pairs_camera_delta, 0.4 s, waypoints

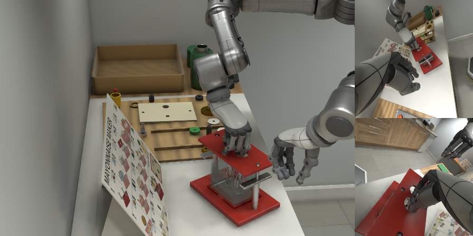R 154 92 1415, -2 87 49, 56 42 -71, 0, tips 18 42 122, 19 60 124, 7 48 68, -11 46 60. L 259 125 1164, 0 88 48, 60 39 -70, 14, tips 16 -35 134, 25 -66 135, 6 -66 135, -11 -66 131. Base. Camera 925, 0 -87 -49

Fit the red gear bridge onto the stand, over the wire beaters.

R: position x=+0 y=+7 z=+4 thumb thumb_x=+4 thumb_y=+32 thumb_z=-18 index index_x=+7 index_y=-28 index_z=-23 middle middle_x=+0 middle_y=+0 middle_z=+0 ring ring_x=+0 ring_y=+0 ring_z=+0 | L: position x=+0 y=+0 z=+0 grip=+1 thumb thumb_x=+0 thumb_y=+0 thumb_z=+0 index index_x=+0 index_y=+0 index_z=+0 middle middle_x=+0 middle_y=+0 middle_z=+0 ring ring_x=+0 ring_y=+0 ring_z=+0 | base forward=+0 left=+0 turn_left=+0.0
